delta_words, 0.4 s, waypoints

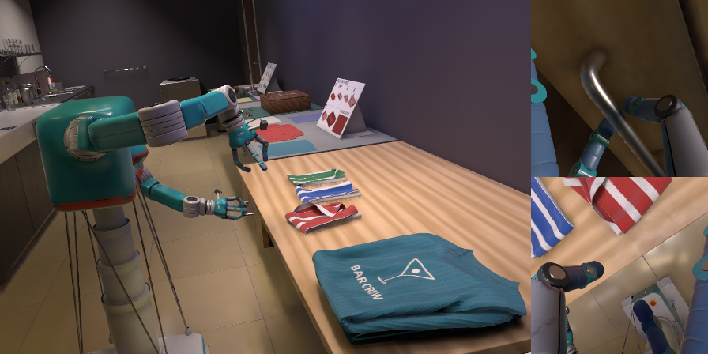R -66 362 1363, 35 93 12, -88 37 -28, 43, tips 0 -28 123, 93 0 111, 0 28 123, -95 0 110. L -154 663 1803, 96 20 17, 15 -94 30, 8, tips 0 12 122, 93 0 112, 0 -9 120, -96 0 109. Base. Camera 1357, -3 29 96, 99 11 0

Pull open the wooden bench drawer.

R right 0 open 1t500501500i503500497m500499500r498500498 L right 0 close 5t500496500i503500497m500503499r501500501 B500500500
